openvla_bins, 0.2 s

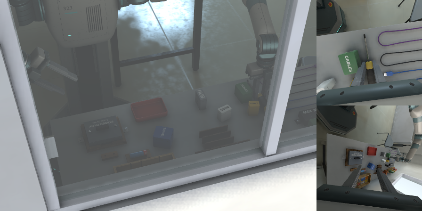R -307 -72 1736, 69 36 63, 67 -65 -36, 60. L 406 -42 2063, 1 71 71, 96 -22 20, 26. Base. Camera 1446, -1 -71 -70

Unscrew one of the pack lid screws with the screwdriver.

128 128 128 128 128 128 119 128 126 126 128 128 128 1 128 128 128
